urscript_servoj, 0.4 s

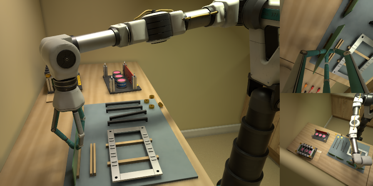R joints 82 -2 -78 20 -105 86 27, 724 2 78, 0 0 -100, -100 9 0, 0, tips 0 -6 199, 4 4 199, -4 4 199. Torso joints 423. Base. Camera 683 558 521, -26 -86 -44, -96 28 1
servoj([1.4328, -0.0291, -1.3552, 0.3572, -1.8340, 1.5091, 0.4661])
rq_move(255)
set_thumb([0.000, -0.006, 0.199])
set_index([0.004, 0.004, 0.199])
set_middle([-0.004, 0.004, 0.199])
set_torso([0.423])
set_base([0.000, 0.000, 0.0000])

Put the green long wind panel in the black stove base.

servoj([1.5204, 0.1481, -1.3410, 0.6422, -1.7889, 1.6551, 0.5650])
rq_move(214)
set_thumb([0.000, 0.015, 0.190])
set_index([-0.020, -0.011, 0.186])
set_middle([0.021, -0.012, 0.186])
